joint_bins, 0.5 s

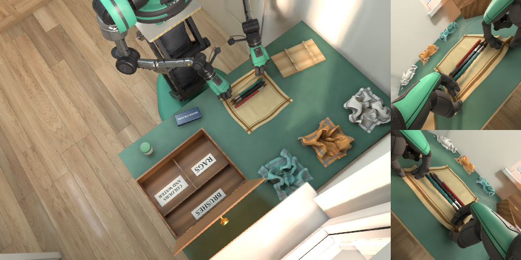R joints 3 12 -44 109 -10 -69 33, 374 12 815, 1 0 -100, 96 26 1, 18, tips 15 31 124, 23 64 125, 6 64 125, -10 40 65, -21 39 59. L joints -13 39 -17 119 19 -54 19, 377 208 815, 1 1 -100, -96 26 0, 17, tips 15 -34 123, 24 -68 125, 6 -64 124, -10 -40 65, -22 -39 58. Torso joints 344. Base. Camera 946 -360 2203, -34 11 -93, 59 80 -12

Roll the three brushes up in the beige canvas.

128 128 128 128 128 128 128 47 128 127 128 128 128 128 128 127 128 128 128 129 128 129 129 128 128 128 128 127 128 128 39 127 138 131 129 126 130 128 125 130 128 128 129 128 129 129 128 128 128 128
